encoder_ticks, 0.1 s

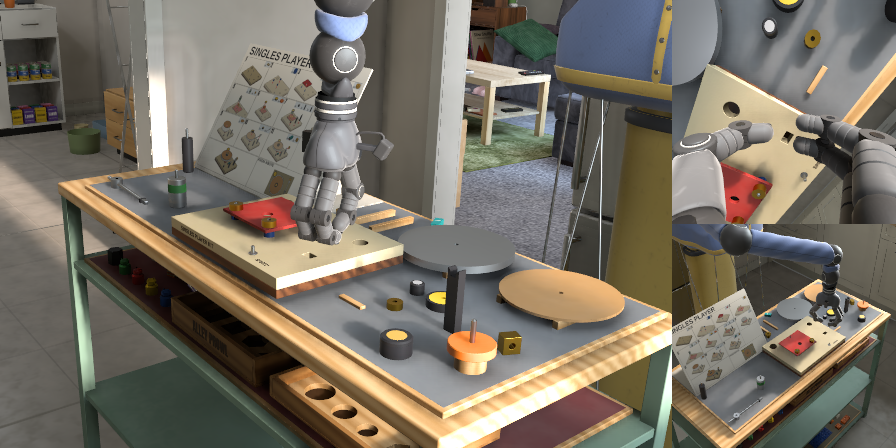R joints 94 22 -111 91 -71 3 134, 806 -67 85, 0 -1 -100, 91 42 0, 24, tips 0 -24 159, 15 23 160, -15 23 160. Torso joints 814. Base. Camera 1512 809 500, -60 -73 -33, -78 62 3
3122,2299,783,3079,1240,2085,3567,24,0,-24,159,15,23,160,-15,23,160,814,0,0,2048

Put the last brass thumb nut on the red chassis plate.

3126,2260,770,3072,1255,2094,3492,24,0,-24,158,15,23,160,-15,23,160,812,0,0,2048
